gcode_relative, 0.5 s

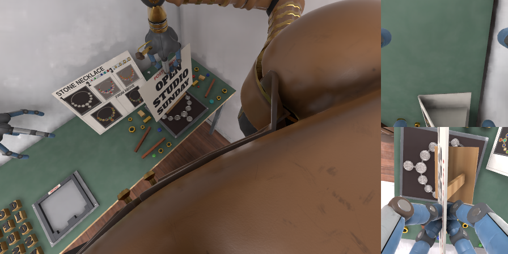R 536 -256 330, 1 0 -100, 88 -48 1, 2, tips 0 -14 175, 9 -1 178, 0 8 177, -12 -3 175. L 738 418 169, 2 -20 -98, 68 72 -13, 190, tips 0 105 179, 105 0 179, 0 -105 179, -105 0 179. Base. Camera 84 -36 811, 31 -25 -92, -61 -79 0

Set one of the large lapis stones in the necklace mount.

T1 G91 G1 X-26.8 Y96.5 Z0.1 A0.0 B0.2 C12.0 S0.0
T1 M100 (thumb) 1.0 0.8 -0.1
T1 M100 (index) -1.1 -0.4 -3.1
T1 M100 (middle) -6.1 4.0 9.0
T1 M100 (ring) 3.0 0.0 -3.0
T2 G91 G1 X0.1 Y0.4 Z-0.3 A0.0 B0.0 C0.0 S190.1
